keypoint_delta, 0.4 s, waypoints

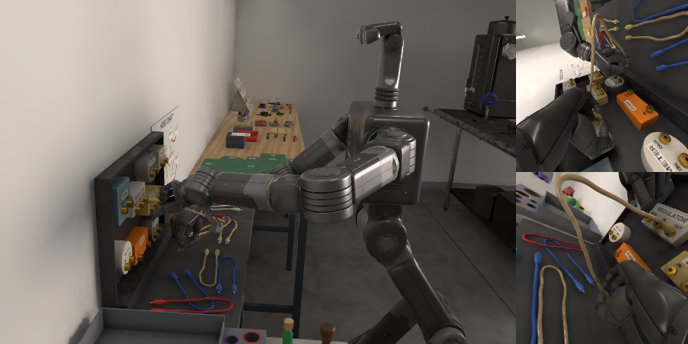R -187 633 1247, -10 96 -27, -54 -28 -79, 0, tips 18 36 105, 19 53 107, 6 44 63, -10 41 57, -22 41 51. L -247 471 1125, -85 50 12, -20 -10 -97, 13, tips 18 -27 106, 17 -67 108, 6 -44 74, -10 -40 66, -21 -39 59. Base. Camera 1513, 1 29 96, 100 -4 0

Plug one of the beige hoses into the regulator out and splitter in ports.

R540465477457498545463501540t502514492i503486491m500500500r499501499l500501500 L500500499499500496501501505t500500500i500500500m500500500r500500500l500500499
